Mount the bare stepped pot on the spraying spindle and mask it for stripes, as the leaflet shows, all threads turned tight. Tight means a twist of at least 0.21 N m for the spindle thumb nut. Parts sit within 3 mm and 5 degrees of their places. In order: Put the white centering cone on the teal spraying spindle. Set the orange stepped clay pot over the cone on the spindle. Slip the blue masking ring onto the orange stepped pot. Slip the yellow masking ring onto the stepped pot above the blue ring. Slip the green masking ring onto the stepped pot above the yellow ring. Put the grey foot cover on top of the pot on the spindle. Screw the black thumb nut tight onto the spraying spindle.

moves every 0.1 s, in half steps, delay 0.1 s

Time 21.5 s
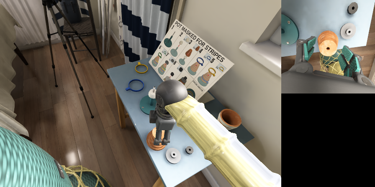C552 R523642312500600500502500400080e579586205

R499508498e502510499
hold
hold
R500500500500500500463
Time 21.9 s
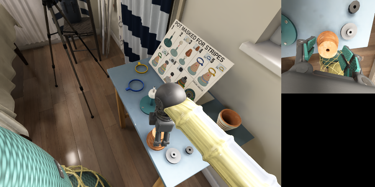C552 R523644312500600500502500400080e579587205

R500500500
hold
hold
hold
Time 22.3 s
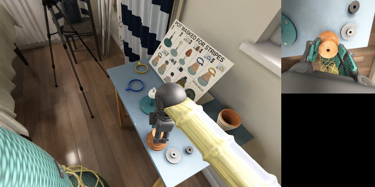C552 R523644312500600500502500400052e579587205

hold
R498492501
R498480501
R501456502
R500430504
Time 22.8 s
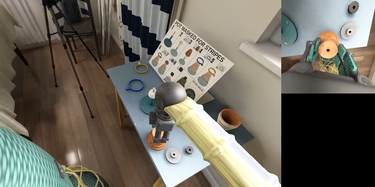C552 R523642312500600500502500400052e579586205

R499406518
R498394534e492448535
R497398561e491450561
R497412580500502500500e488452580
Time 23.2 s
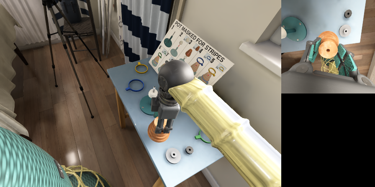C552 R523623315500600500502500400052e578576208

R495428595e485458593
R493440604e482464601
R493450611e478468605
R493466611
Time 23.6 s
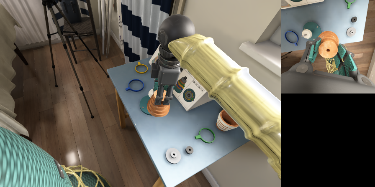C552 R522604338500600499501499400052e573564234

R495508599
R496552583502500499500
R497582547
R500590515e509548511
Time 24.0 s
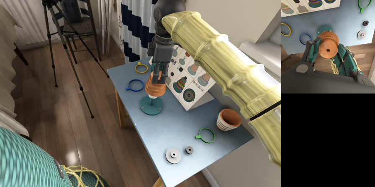C552 R520609358500600499501499400052e569567250

R499572498e513546499
R500548496e507526497
R499526498
R497512499
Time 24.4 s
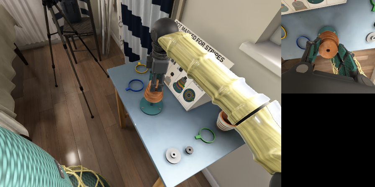C552 R520622359500600500501500400052e571573250

R500504500
hold
hold
hold
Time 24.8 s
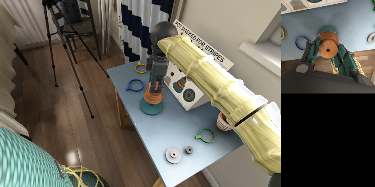C552 R520624359500600500501500400052e571574250

hold
hold
hold
R499498498
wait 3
R498502501
R499506503
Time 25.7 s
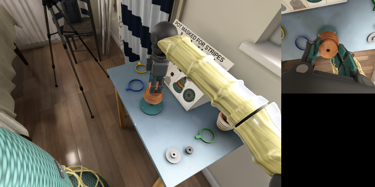C552 R520624359500600500501500400052e571574249

R500508504
R499510503
R500510500
R499508498
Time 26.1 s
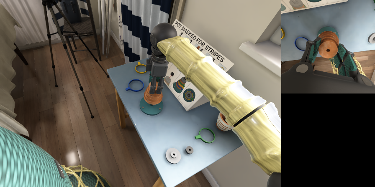C552 R520626359500600500501500400052e571574250

R499508498
R500512500
R500510500
R500508500
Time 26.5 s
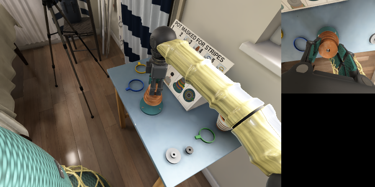C552 R520629359500600500501500400052e571576250

R500508500
R500510500
R500510500
R500510500
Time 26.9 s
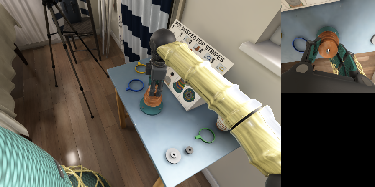C552 R520631359500600500501500400052e572577250

R500508500
R500508500
R500508500
R500510500
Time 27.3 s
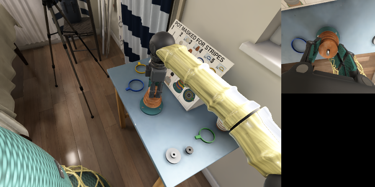C552 R520633359500600500501500400052e572578250

R500510500
R500510500
R500510500
R500512500
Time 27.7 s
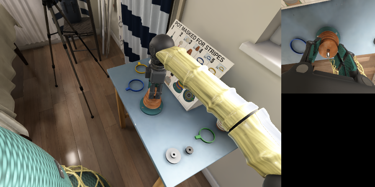C552 R520635359500600500501500400052e572579250

R500516500
R500500500
hold
hold
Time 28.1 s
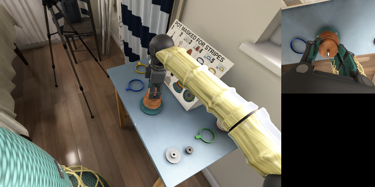C552 R520635359500600500501500400052e572578250

hold
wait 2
R500500500500500500520
hold
hold
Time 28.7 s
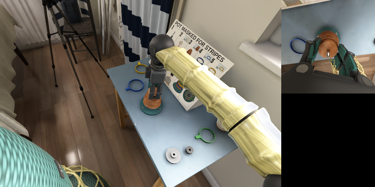C552 R520635359500600500501500400062e572578250

R499500498
hold
hold
hold
R500492500
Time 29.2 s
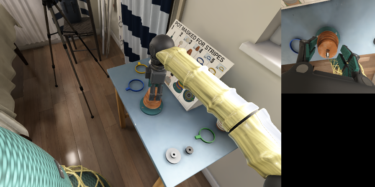C552 R520635359500600500501500400072e572578250

R500482500
R499462503
R497442508
R482428528
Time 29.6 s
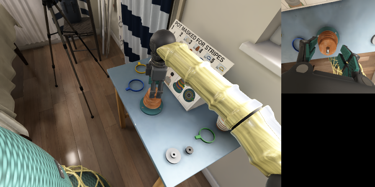C552 R520629359500600500501500400072e572576250

R467432553500500500510
R453470576e465486582
R447514590500500500536e461508597
R447546590e460520595
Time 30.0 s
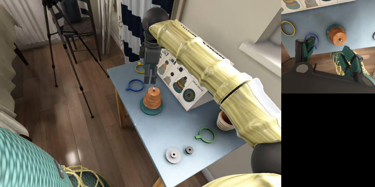C552 R510620375500600499501500400093e563570266

R448562583500500500519e461530588
R455578571e466538575
R465590558e474544558
R477594537e486548537
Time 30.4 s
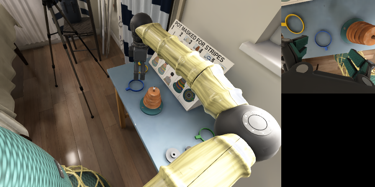C552 R501634389500600499501499400112e557575280

R486586517e499548516
R495564504
R498544501
R500524500
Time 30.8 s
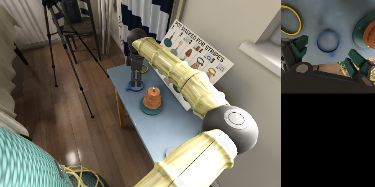C552 R499650393500600499501499400112e555585286

R499514498
hold
hold
hold
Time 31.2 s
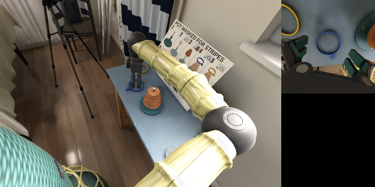C552 R499652393500600500501500400112e555586286

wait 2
R500510500
R501522502
R503532501
R502536499502500499500
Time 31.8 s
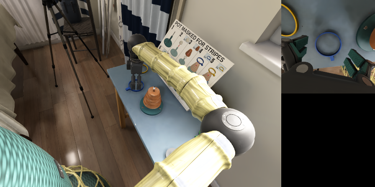C552 R499656393500600499501499400112e555588286

R502530499
R500518500
R500508500
hold
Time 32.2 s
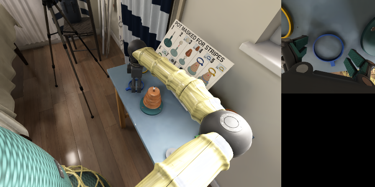C552 R499661393500600500501500400112e555591286

R500500500500500500466
hold
hold
hold
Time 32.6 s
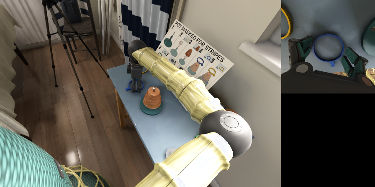C552 R499661393500600500501500400088e555591287

hold
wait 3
R500492500
R500480500
R500454500
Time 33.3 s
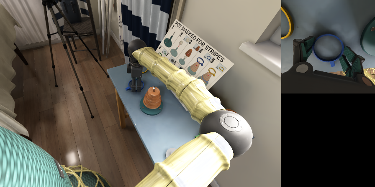C552 R499660393500600500501500400087e555590286

R500428500
R502400499e498456492
R503386497500496500500
R511392482498474501500
